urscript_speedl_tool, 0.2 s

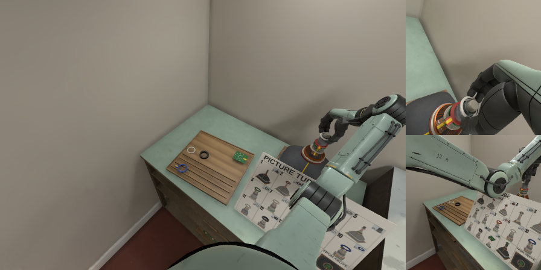R 514 541 516, -1 100 1, 10 -1 100, 40, tips 19 24 149, 30 84 150, 8 83 150, -14 51 68. Base. Camera 819, 0 72 69, 100 0 0

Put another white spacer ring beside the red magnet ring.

speedl(in_tool([0.000, -0.003, 0.039, 0.01, 0.01, -0.21]), a=5)
rq_move(199)
set_thumb([0.000, 0.000, 0.000])
set_index([0.000, 0.000, 0.000])
set_middle([0.000, 0.000, 0.000])
set_ring([0.000, 0.000, 0.000])
set_base([0.000, 0.000, 0.00])
